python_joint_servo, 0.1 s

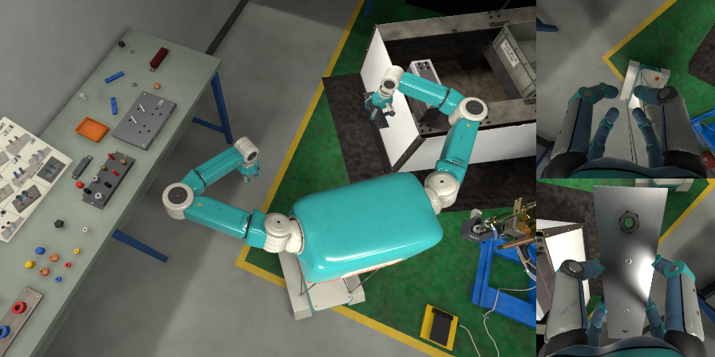R joints 78 64 -69 94 94 -90 2, 496 -300 140, -1 0 -100, 72 70 0, 53, tips 0 -35 123, 34 0 122, 0 32 122, -31 0 122. L joints 72 80 -72 128 -88 81 34, 357 298 111, 0 -1 -100, 86 -51 0, 32, tips 0 23 123, 22 0 123, 0 -22 123, -22 0 123. Torso joints 453. Base. Camera -179 346 1298, 39 -9 -92, -25 -97 -1
right.servo_j([1.363, 1.110, -1.208, 1.633, 1.639, -1.563, 0.034])
right.gripper.move(0.053)
right.move_thumb(0.000, -0.035, 0.123)
right.move_index(0.034, 0.000, 0.122)
right.move_middle(0.000, 0.032, 0.122)
right.move_ring(-0.031, 0.000, 0.122)
left.servo_j([1.265, 1.396, -1.249, 2.243, -1.536, 1.407, 0.586])
left.gripper.move(0.032)
left.move_thumb(0.000, 0.023, 0.123)
left.move_index(0.022, 0.000, 0.123)
left.move_middle(0.000, -0.022, 0.123)
left.move_ring(-0.022, 0.000, 0.123)
torso.move(0.453)
base.move(0.000, 0.000, 0.000)

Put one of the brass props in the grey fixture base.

right.servo_j([1.365, 1.103, -1.208, 1.622, 1.638, -1.566, 0.021])
right.gripper.move(0.038)
right.move_thumb(0.000, -0.029, 0.121)
right.move_index(0.028, -0.003, 0.121)
right.move_middle(0.003, 0.029, 0.122)
right.move_ring(-0.030, -0.003, 0.122)
left.servo_j([1.264, 1.394, -1.250, 2.236, -1.535, 1.407, 0.581])
left.move_middle(0.000, -0.023, 0.123)
left.move_ring(-0.023, 0.000, 0.123)
base.move(0.021, -0.001, 0.063)
